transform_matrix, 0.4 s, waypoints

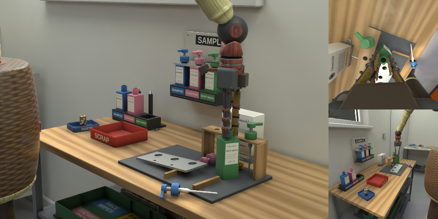R 676 -263 149, 0 0 -100, -80 -60 0, 23. Base. Camera -69 -1326 517, 44 87 -23, 89 -45 1
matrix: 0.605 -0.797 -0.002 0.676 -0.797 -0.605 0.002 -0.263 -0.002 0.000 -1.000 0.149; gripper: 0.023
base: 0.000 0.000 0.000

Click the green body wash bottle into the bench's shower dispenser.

matrix: 0.609 -0.793 -0.003 0.677 -0.793 -0.609 0.010 -0.263 -0.010 -0.004 -1.000 0.159; gripper: 0.015
base: 0.000 0.001 0.000
